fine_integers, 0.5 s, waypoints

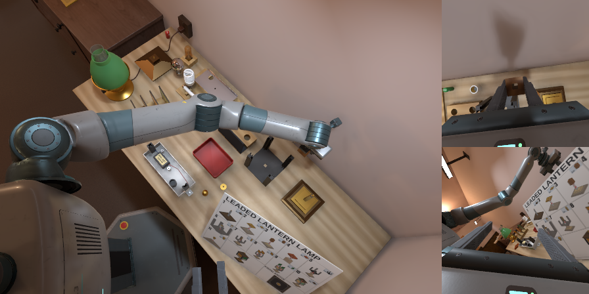R 365 -83 1033, 13 99 4, 51 -3 -86, 128. L 820 250 939, 27 15 -95, 50 -87 0, 40. Base. Camera 382 -32 1927, 10 33 -94, 98 -22 3
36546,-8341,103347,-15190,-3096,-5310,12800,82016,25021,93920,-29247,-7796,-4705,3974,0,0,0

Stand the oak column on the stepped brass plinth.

36564,-8457,103338,-15194,-3097,-5315,12800,79274,7836,96826,-29227,-7792,-4646,2919,-4,-4,-1
